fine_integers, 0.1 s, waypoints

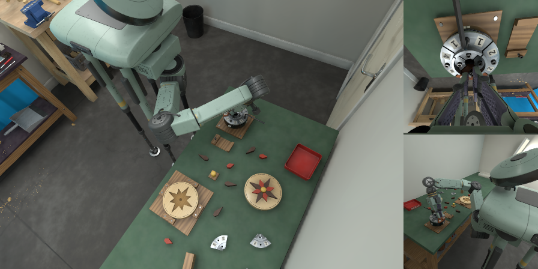R 539 4 107, -44 6 -90, -12 -99 -1, 8. Base. Camera 824 -537 996, -33 36 -87, 85 52 -11
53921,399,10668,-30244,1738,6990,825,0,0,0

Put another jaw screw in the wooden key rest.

53915,396,11265,-30324,1823,6891,823,4,37,-4
